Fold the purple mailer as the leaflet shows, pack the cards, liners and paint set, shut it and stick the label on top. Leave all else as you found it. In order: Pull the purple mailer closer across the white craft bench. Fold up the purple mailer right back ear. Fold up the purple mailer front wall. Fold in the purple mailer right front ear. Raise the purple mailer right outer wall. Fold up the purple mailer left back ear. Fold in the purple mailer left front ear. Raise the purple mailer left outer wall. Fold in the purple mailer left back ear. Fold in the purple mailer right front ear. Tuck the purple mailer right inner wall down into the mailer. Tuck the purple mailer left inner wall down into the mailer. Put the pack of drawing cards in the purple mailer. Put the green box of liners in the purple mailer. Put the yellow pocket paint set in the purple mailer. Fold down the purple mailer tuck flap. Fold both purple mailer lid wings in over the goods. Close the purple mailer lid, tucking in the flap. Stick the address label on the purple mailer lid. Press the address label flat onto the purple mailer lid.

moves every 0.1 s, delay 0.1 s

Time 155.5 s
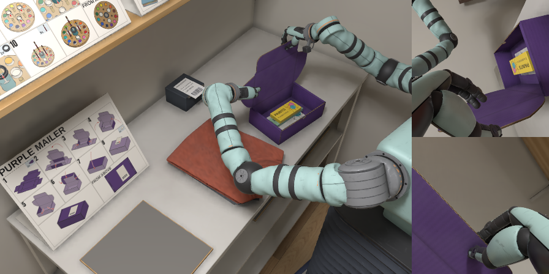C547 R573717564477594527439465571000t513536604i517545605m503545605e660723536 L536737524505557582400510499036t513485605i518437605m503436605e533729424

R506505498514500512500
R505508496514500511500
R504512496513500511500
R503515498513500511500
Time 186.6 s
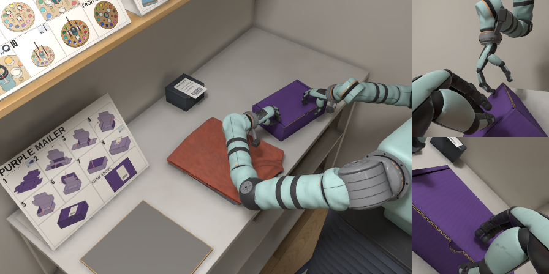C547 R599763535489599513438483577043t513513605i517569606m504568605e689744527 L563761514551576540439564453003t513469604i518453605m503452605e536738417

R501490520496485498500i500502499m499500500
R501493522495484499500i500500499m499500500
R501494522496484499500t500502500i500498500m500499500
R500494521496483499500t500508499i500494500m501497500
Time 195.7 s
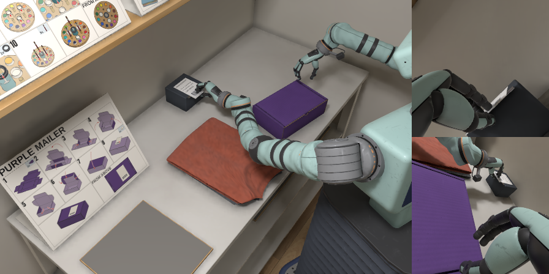C547 R598754569500599486400500503034t513516604i518563605m504562605e684722541 L496768561440566546552576460004t512469605i518453606m503451605e546739459

hold
hold
L500499498
L503493496t501490496
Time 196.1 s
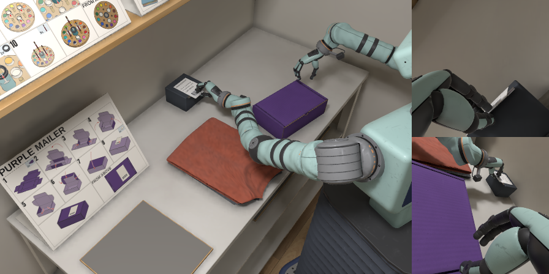C547 R598754569500599486400500503034t513516604i518563605m504562605e684722541 L496767561440565547552576460002t512468605i517454606m503452606e546739459

L506486493t501489496i500508497m501505498
L510478490i500510497
L513469488t501492497i500510496m501505497e492506487
L511468490502500503500t501491497i499509496m500504498e493502492
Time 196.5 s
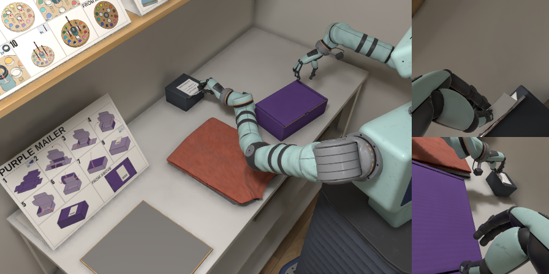C547 R597755569500599486400500503034t513516604i518563605m504562605e684722541 L499761558441566546552575460000t513464603i518456606m504455605e544742455

L508470493504500506500t501490496e495501495
L505472496507500509500t501488495i498509496m500504498e497500497
L505474497510500512500t501487495m500505498
L518478495509501511500i499510495
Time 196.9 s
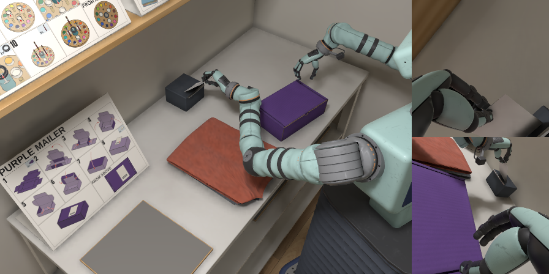C547 R598754569500599486400500503034t513516604i518563605m504562605e684722541 L502748556434555551544583466000t512464603i517457605m504455605e541743451

L533483493507502508500t502486494i500512495m500505497
L542489492504503505500t502485493i500513494m500506497
L548496492501503502500t502484493
L550498493500503500500t501482492e516513498
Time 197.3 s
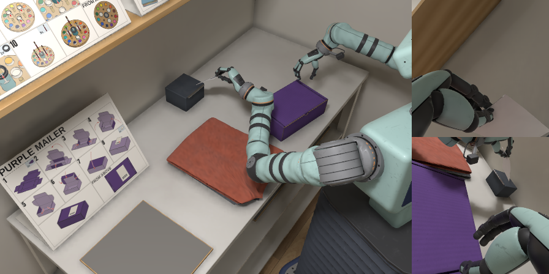C547 R598754569500599486400500503034t513516604i518563605m504562605e684722541 L517742554431544557534590472000t513465604i521458605m503455605e544748448

L550498493501503500500t502481491i495510495m501507496e517511499
L550499493501504500500t503480491i494510495m501508496
L550498492500504500500t503479490i494511494m501509495
L550498492500503500500t504478489i495513493
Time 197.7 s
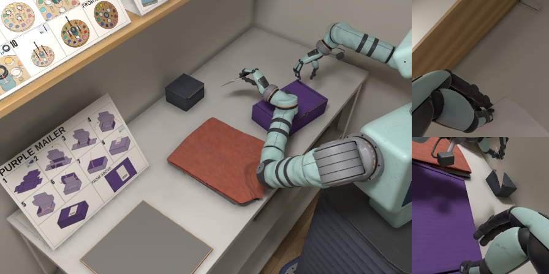C547 R598755569500599486400500503034t513516604i518563605m504562605e684722541 L539741551434544561533590470000t512464603i519458605m503455605e552754446

L549498492500503500500
L549498492500503500500t505477488i497515492m501510494e521506502
L549498492500504501500
L548498492500504500500t505475487i497516491
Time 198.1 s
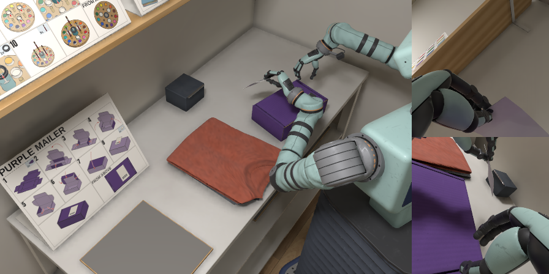C547 R598755569500599486400500503034t513516604i518563605m504562605e684722541 L561741548437544564531590468000t511464603i519458605m503455605e562758446

L549498492500503500500
L549498492500503500500t506474486i497518490m501511494e521500506
L546499493500504500500t506473485e511495511
L534504495t506472484i497519489m501512493e505494511
